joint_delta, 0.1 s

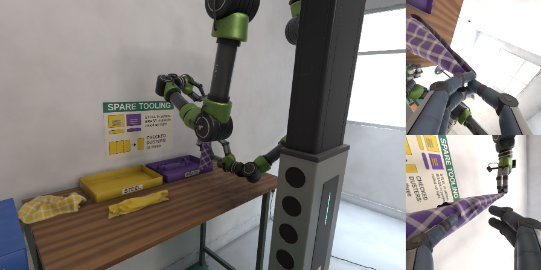R joints -58 -16 67 63 60 -44, 388 -42 1057, 76 10 64, -64 -9 77, 52, tips 0 -35 145, 12 34 146, -12 33 146. L joints -3 3 115 -86 76 -46, 462 -27 1287, -8 -88 -46, 31 -46 83, 0, tips 0 -1 141, 12 -6 147, -12 0 145. Torso joints 839. Base. Camera -430 777 1344, 73 -66 -21, -66 -75 4

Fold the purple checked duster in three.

R529510493478478510501t500500500i500500500m500500500 Lt500483490i500520489m500515491 B500500500
